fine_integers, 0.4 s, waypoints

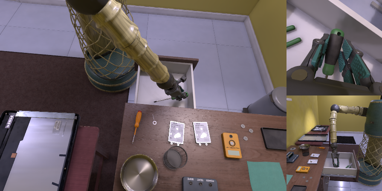R 817 -11 79, 27 49 -83, 89 -46 1, 32. Camera 987 -496 916, -32 33 -89, 65 76 4
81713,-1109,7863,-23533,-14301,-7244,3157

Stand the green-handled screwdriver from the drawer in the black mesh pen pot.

80665,-2037,19518,-23862,-11979,-9231,0
